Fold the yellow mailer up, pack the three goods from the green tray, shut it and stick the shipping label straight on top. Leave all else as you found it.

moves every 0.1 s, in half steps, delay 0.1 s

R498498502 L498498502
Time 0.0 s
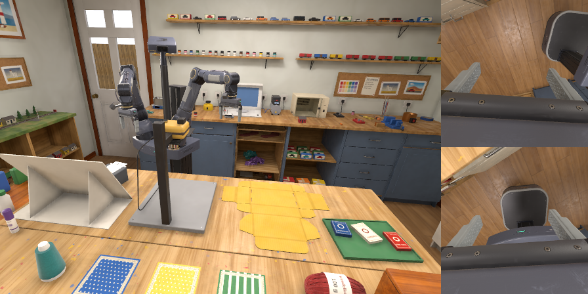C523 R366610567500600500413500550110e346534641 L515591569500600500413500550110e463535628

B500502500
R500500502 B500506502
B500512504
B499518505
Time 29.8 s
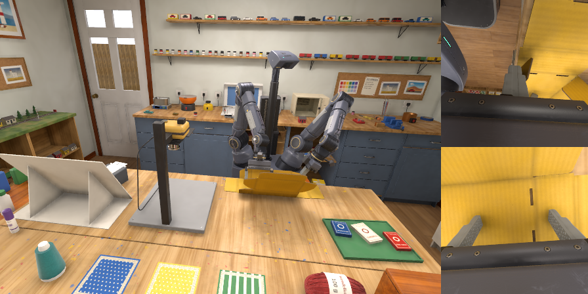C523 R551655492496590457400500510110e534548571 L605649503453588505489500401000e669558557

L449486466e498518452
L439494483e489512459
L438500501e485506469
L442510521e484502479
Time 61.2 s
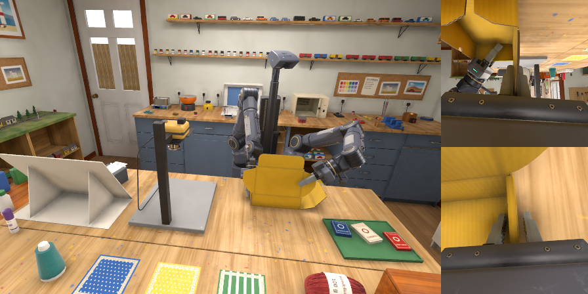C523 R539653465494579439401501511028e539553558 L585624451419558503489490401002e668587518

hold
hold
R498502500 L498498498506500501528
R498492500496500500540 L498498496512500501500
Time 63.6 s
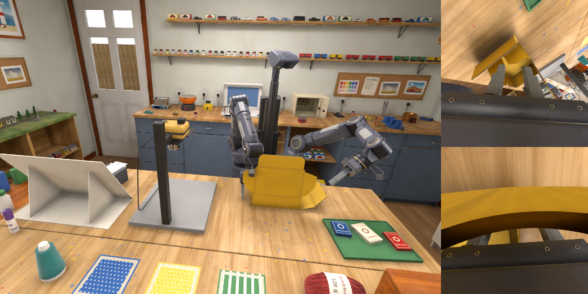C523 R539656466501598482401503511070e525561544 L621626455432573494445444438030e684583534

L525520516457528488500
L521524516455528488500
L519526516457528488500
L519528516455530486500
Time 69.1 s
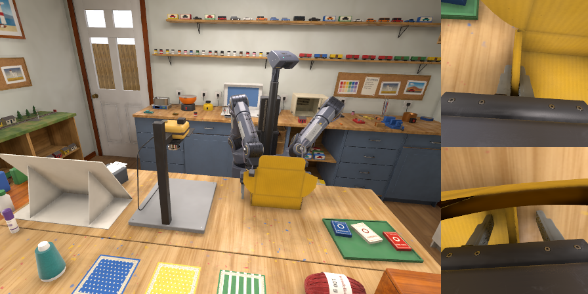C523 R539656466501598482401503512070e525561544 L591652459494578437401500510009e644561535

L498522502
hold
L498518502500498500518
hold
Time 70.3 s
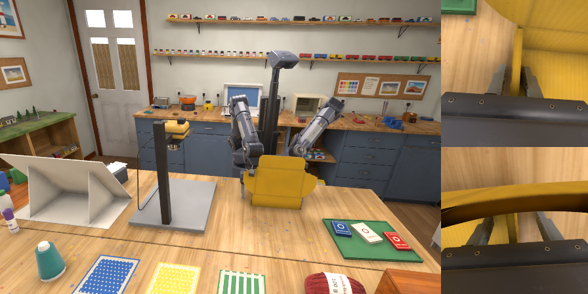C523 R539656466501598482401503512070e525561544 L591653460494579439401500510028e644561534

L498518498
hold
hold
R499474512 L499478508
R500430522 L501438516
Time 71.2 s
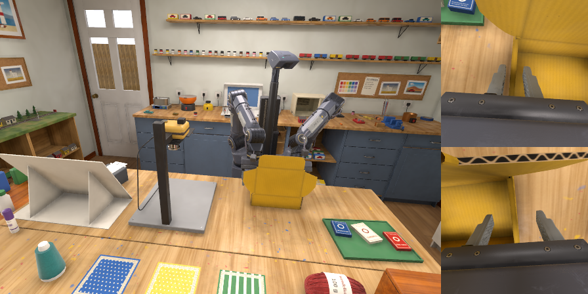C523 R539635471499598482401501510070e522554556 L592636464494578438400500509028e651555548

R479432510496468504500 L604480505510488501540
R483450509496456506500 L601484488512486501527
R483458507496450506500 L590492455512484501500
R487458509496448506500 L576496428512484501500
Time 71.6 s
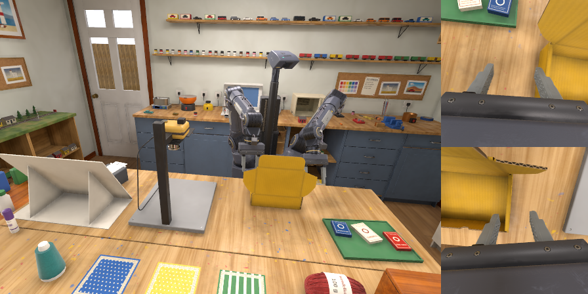C523 R535621473501598480401497484034e517553562 L614631463499582443400499500073e657554554

R485458507496450506500 L565502415512484501500
R486458505495450508500 L560502409510484501500e503538422
R488458503496450506500 L552504404510484499500e499548414
R488458499496448506500 L546506402510484499500
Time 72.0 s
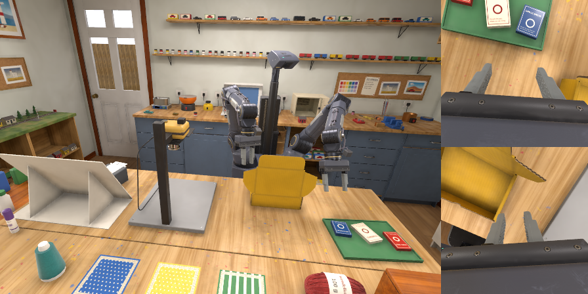C523 R532612474504597477415492449030e514552565 L628632444505587451401499488073e658562539

R489460489496448506500 L543506399510484501500
R494466477496450506500 L540508401510484501500
R499476468496450506500 L535524413508488501500
R499484464496450506500 L530536430
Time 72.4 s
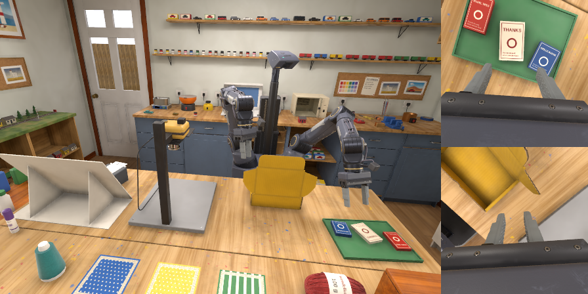C523 R530604470509597477440487421030e513554561 L637634423509591460403500477073e653577519

R501488460494450505500 L519526459500496498500
R506494458494450505500 L507508487498498498500
R510506459496452506500 L498496500
R511518459496458506500
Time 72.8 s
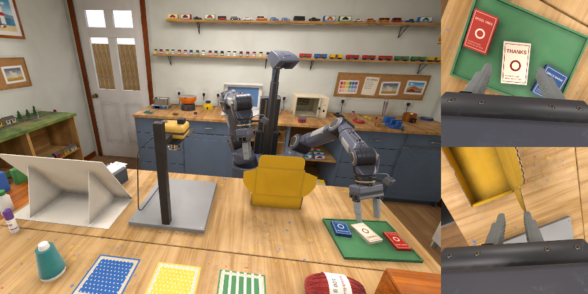C523 R531602461514596478474482405030e513559550 L641639415511592461403501475073e651582515

R508516473496474504500
hold
hold
hold
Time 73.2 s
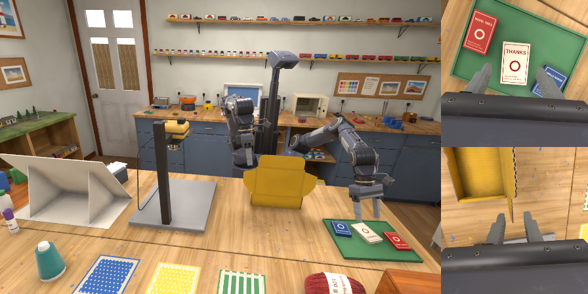C523 R532605456516596478490480403030e514561546 L641639415511591461403501475073e651582515

hold
hold
L501518494500500500503
L501536486
L504548482500500502500
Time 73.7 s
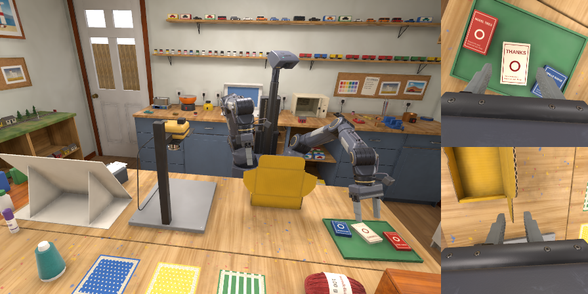C523 R532605457516596478490479403030e514561547 L641641414511591461403501475074e651584513

L504544482
L503540490
L500538498
L500522504
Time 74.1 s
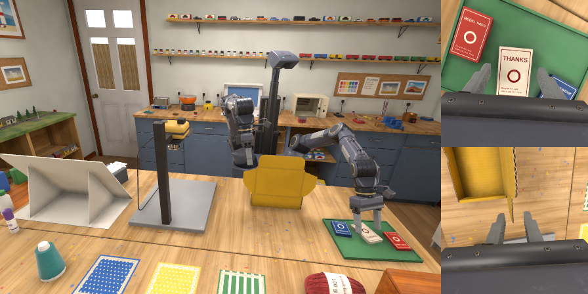C523 R532605456515596478490479403030e514561547 L641651411510592461403500475076e651589510

hold
hold
L500498502500500500460
L500498502500500500460
L498498502500500500460
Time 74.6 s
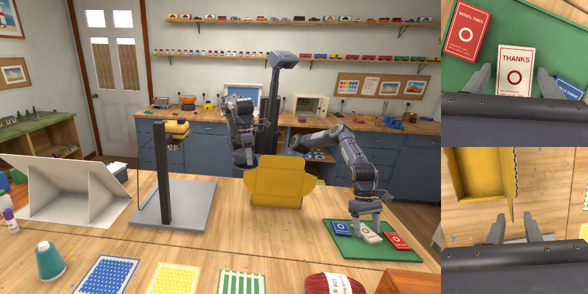C523 R532605456516596478490479403030e514561547 L641653411510591461403500475076e651589510

hold
L500498502500500500460
L500498502500500500490
L500490504500500500490
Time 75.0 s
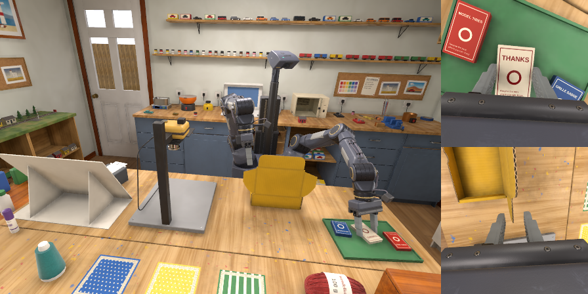C523 R532605456516596478490479403030e514561547 L641653411510592461403500475057e651589510

L497454512498500500490
L494416526498502500500
L484406551500508500500
L474428572502512500500e523440556
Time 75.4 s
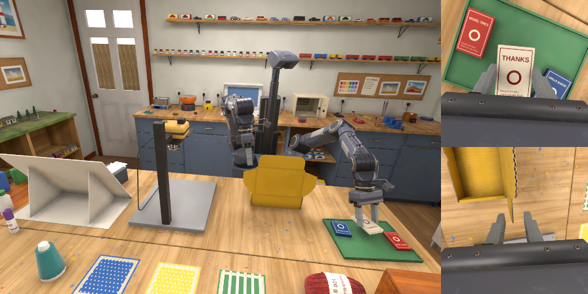C523 R532605456516596478490479403030e514561547 L640640416509591460403500477057e652580516

L466454589500516500500
L462476597500516500500
L457484605502516500500
R500498502 L455488605502516500500
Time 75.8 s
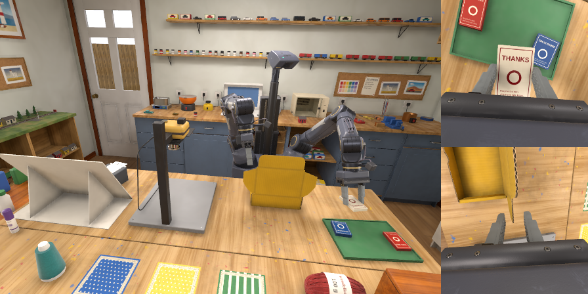C523 R532605456516596478490480403030e514561546 L632633436505591459401500489057e657566532

L451492600502516500500
L445494600502516502500
L442494593500514500500
L432496589500516500500
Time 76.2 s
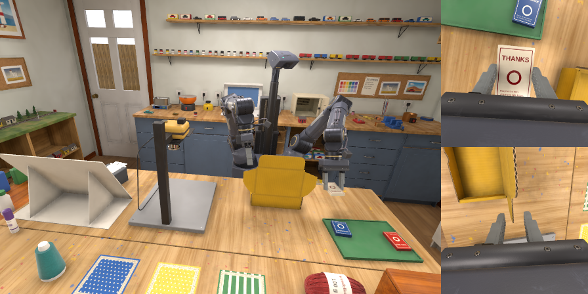C523 R532605456516596478490480403030e514561546 L620631457500591459400500500057e658558547

L418498567502516500500
L402500544502516500500
L392500519e469510459
L389502505e459516444
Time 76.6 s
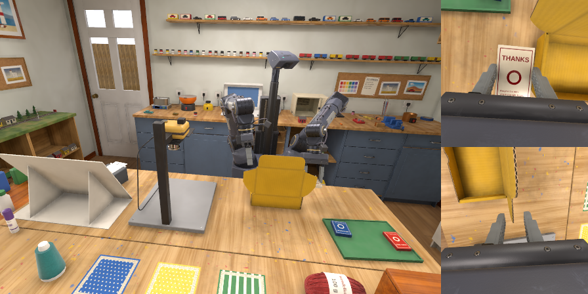C523 R532605456515596478490479403030e514561546 L600631467496591460401500510057e654557546

L392502495
L392504495
L392508497
L400512502
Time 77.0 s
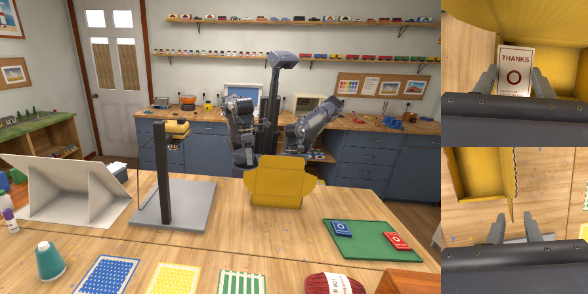C523 R532605456515596478490479403030e514561546 L577633466496592460400500510057e641561534

L438508503
L480502502
hold
hold
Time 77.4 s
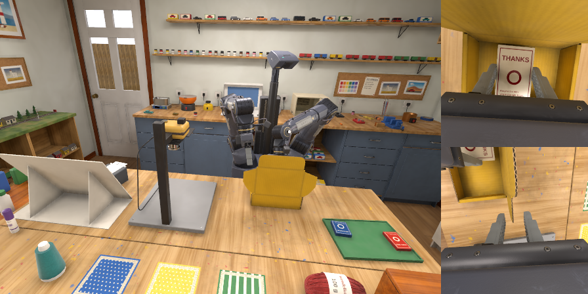C523 R532605456516596478490479403030e514561546 L569634466496591460400500510057e635562531

hold
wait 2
L504498502
hold
hold
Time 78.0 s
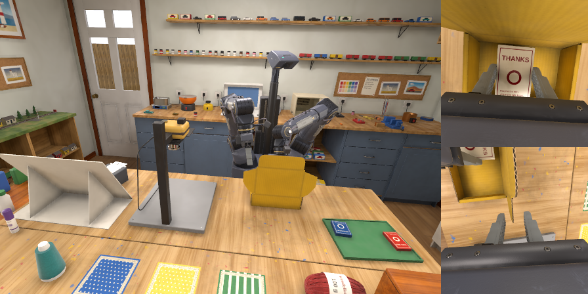C523 R532605456516596478490479403030e514561546 L569634466496591460400500510057e635562531

hold
L500530502
L500564502
L502578502
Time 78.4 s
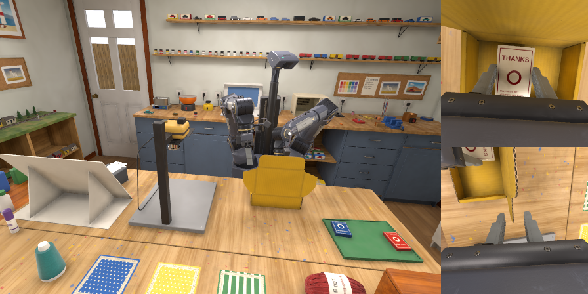C523 R532605456516596478490479403030e514561546 L569641466496592460400500510057e634563530

L502574502e492520475
L502554502e494516477
L502538502500500500513e493512485
L500518502e497506494
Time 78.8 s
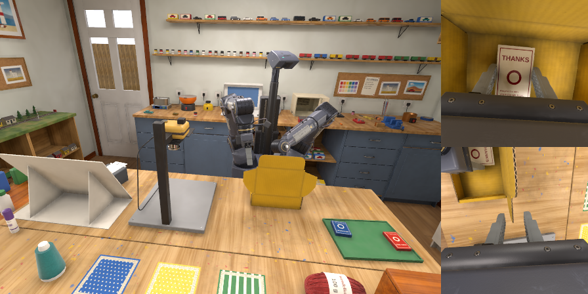C523 R532605456516596478490479403030e514561546 L569653466496592460400500510057e632566526

hold
hold
hold
hold
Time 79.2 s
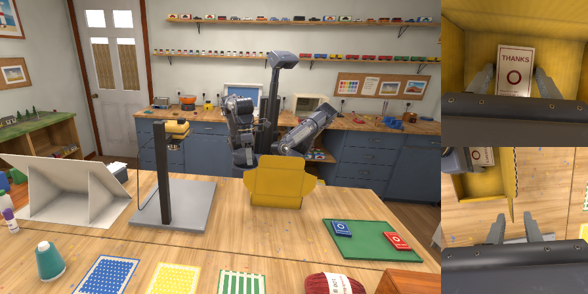C523 R532605456516596478490479403030e514561546 L569654466496592460400500510070e632567525

L502492504
L501458508
L501420512
L501398516
L509406515500500500497
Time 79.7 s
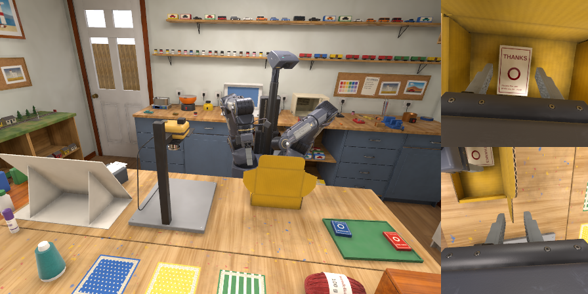C523 R532605456516596478490479403030e514561546 L569643468496591460400500510070e635562531

L546442508
L586474503
L608492501
L608496501e567488542
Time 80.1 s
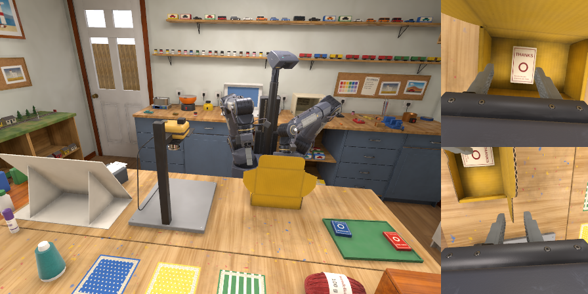C523 R532605456516596478490479403030e514561546 L581632469496591460401500510067e646558540

L606496499498498500500
L605494497496498502500
L603494491494498499500
L600496478494498499500
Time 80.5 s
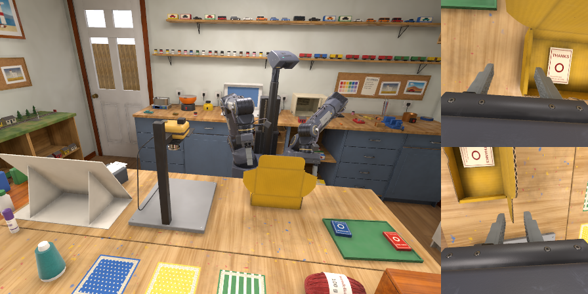C523 R532605456516596478490479403030e514561546 L604631468495590458400499509067e657556551

L592498460494498499500
L585498441492496501500
L576500430492496501500
L572500426494498499500
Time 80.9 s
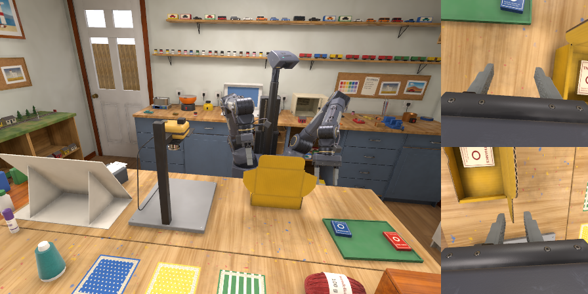C523 R532605456516596478490479403030e514561546 L624631458496588453400499507067e661557551

L573500424494498499500
L568502425492498499500
L567502419492496499500
L563502417492496499500e518542447
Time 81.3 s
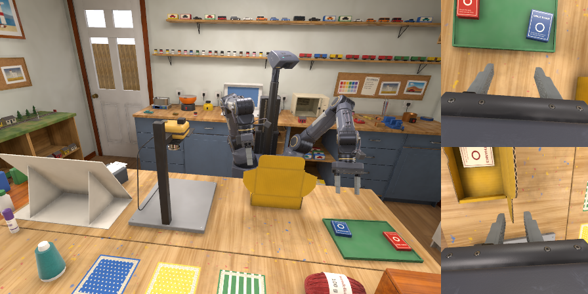C523 R532605456516596478490479403030e514561546 L639632441497586449400500506067e664563542

L561502419492498501500
L563500417492498501500
L559500417492498499500
L557504417492498499500
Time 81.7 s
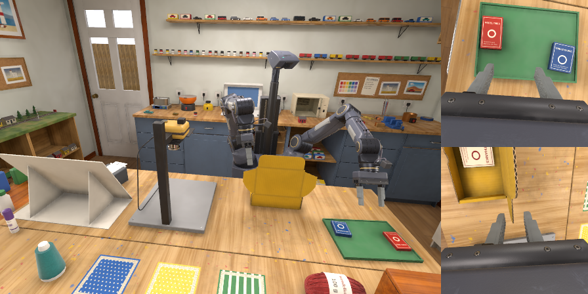C523 R532605456515596478490479403030e514561546 L653632423497583445400499504067e668573530

L552520426492498499500
L543534441494498499500
L525526466496498500500
hold
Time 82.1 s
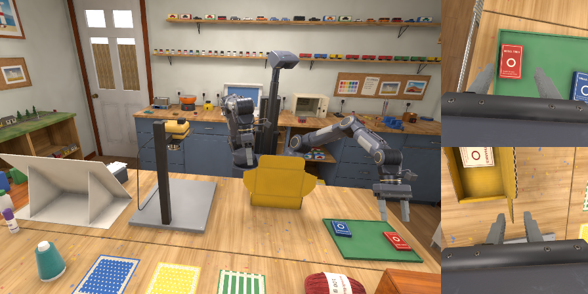C523 R532605456515596478490479403030e514561546 L664638408498581442400500503067e668585520

hold
hold
hold
hold
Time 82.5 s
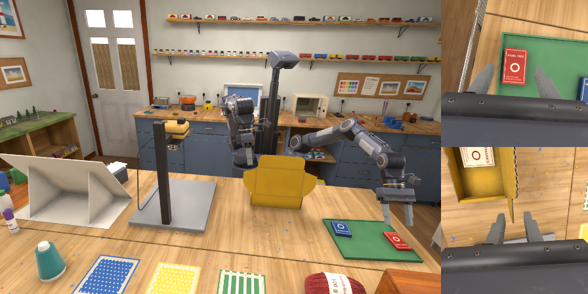C523 R532605456515596478490479403030e514561546 L664638407498581441400500502067e668584520

hold
L496496502
hold
hold
hold
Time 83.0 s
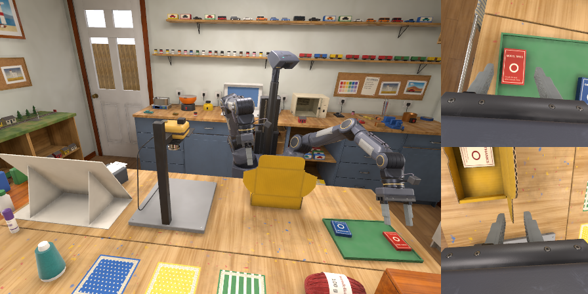C523 R532605456515596478490479403030e514561546 L664638407498581441400500502067e668584520

L497518490500500500503
L496536478
L497546470
L496544472
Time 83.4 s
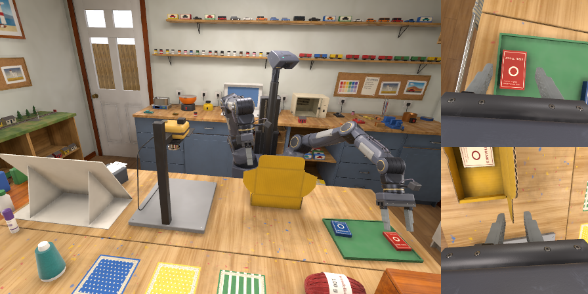C523 R532605456515596478490479403030e514561546 L663645403498581442400500502070e666590515

L497538484
L498532496
L500516502
L500504504
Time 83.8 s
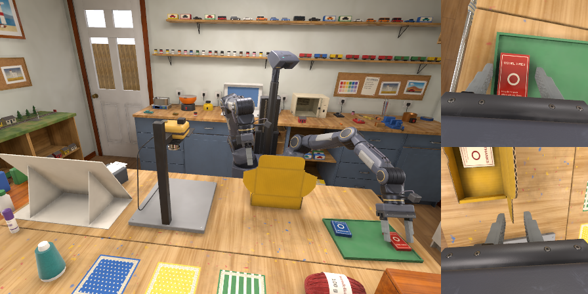C523 R532605456515596478490479403030e514561547 L663651400498581441400500502070e666594513

L500500504500502500500
L500500502500502500460
L500500502500500500460
L498500502500500500460
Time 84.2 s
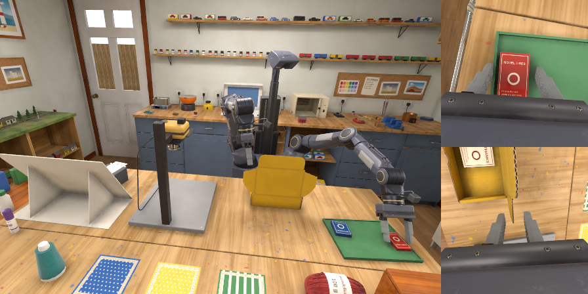C523 R532605456515596478490479403030e514561546 L663651401498581441400500503070e666594513

hold
L498500502500500500460
L498500502500500500460
L498494506500500500490
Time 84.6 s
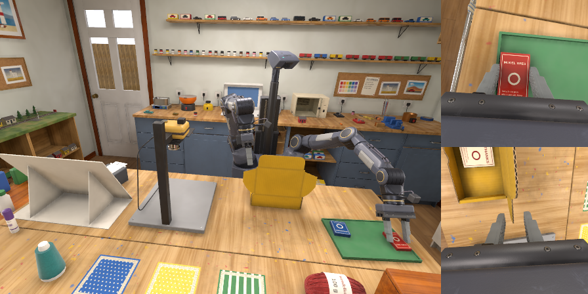C523 R532605456515596478490479403030e514561546 L663651401498581441400500503049e666594513

L498458520500500500490
L499420536500500500490
L489410557
L476430574e515430563
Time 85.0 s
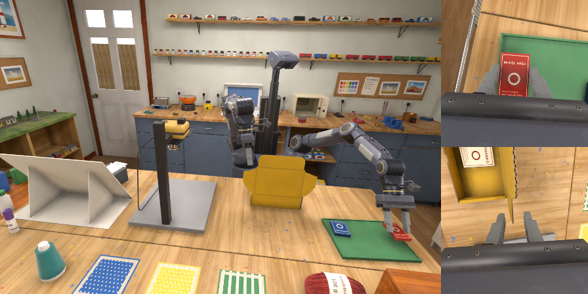C523 R532605456515596478490479403030e514561547 L662639408498581441400500503049e667584520

L459456583500502500500
L444476588
L434488591502504500500
L434490589
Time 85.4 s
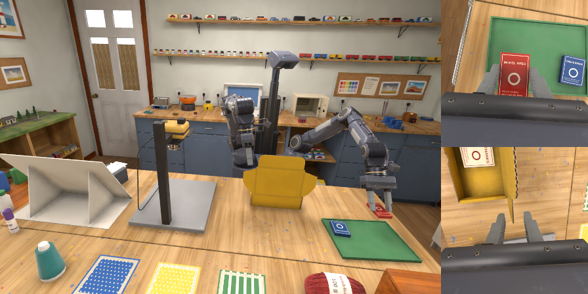C523 R532605456516596478490480403030e514561546 L651633425498581441400501505049e668569535

L434492589500504502500
L434492587
L430492586
L427494584502502500500
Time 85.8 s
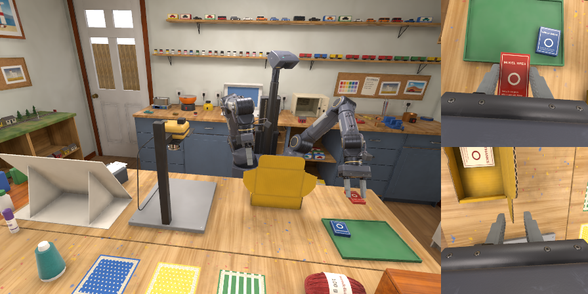C523 R532605456515596478490480403030e514561546 L637632444496580441400500507049e664559549

L425496582502504500500
L425496578
L422496574500504500500
L416496569
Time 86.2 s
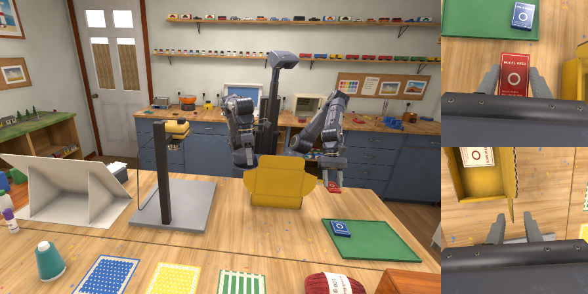C523 R532605456515596478490480403030e514561546 L621631460495581441400500509049e660554558

L408498546
L397500525
L395502503e467510439
L392500493500502500500e460516430
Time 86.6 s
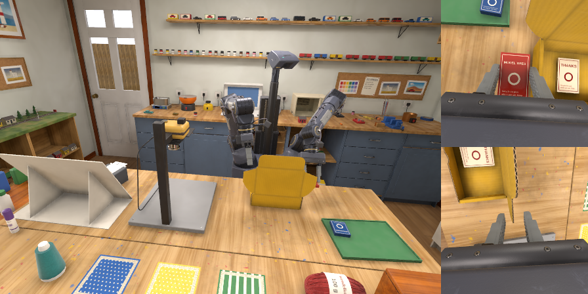C523 R532605456515596478490479403030e514561546 L600631467494581441400500510049e654554552

L395500489
L392502491
L394508495
L398512499
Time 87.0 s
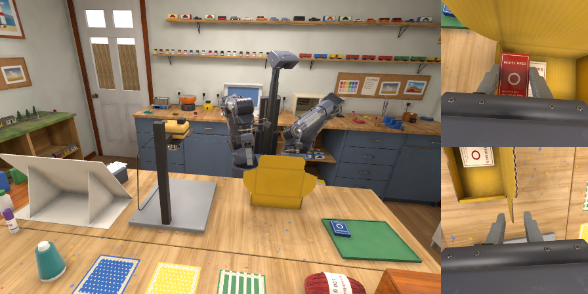C523 R532605456515596478490479403030e514561546 L577632464494581442400500510049e642558539

L438508501
L478502502
hold
hold
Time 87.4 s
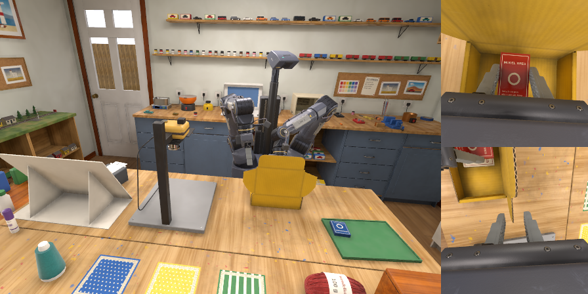C523 R532605456516596478490479403030e514561546 L568634464494581442401500510049e636560535

hold
hold
L504498500
hold
L504498502
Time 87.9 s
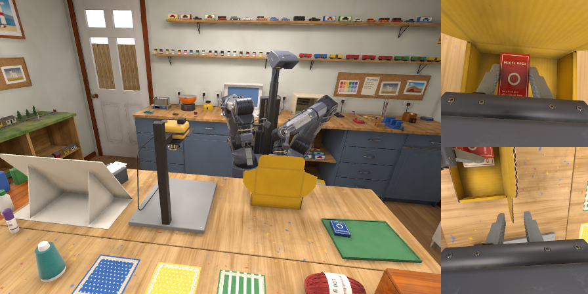C523 R532605456516596478490479403030e514561546 L569634464494581442401500510049e636559535

hold
hold
hold
L500524502
L500550502
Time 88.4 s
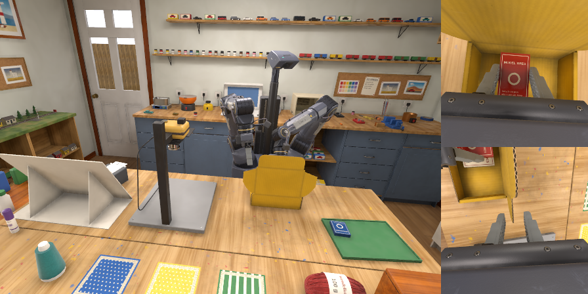C523 R532605456516596478490479403030e514561546 L569635464494581442401500510049e636560535

L500562500
L500560502
L500546502e488514477
L502534502500500500513e492512481
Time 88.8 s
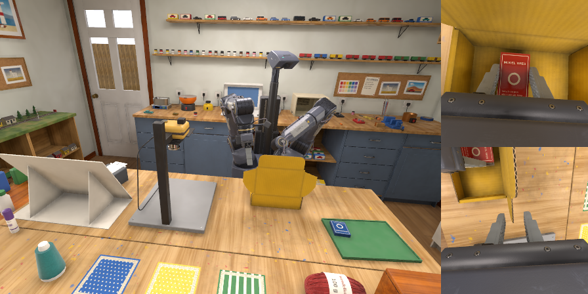C523 R532605456516596478490479403030e514561546 L569648464494581442401500510049e633562531

L502518502e495508490
hold
hold
hold
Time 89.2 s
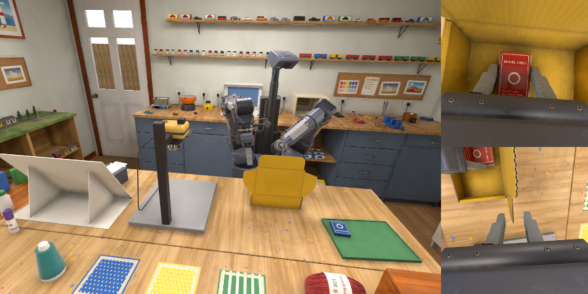C523 R532605456516596478490479403030e514561546 L569651464494581442401500510062e632563530

hold
L502492504
L501464510
L502432518
L502416522
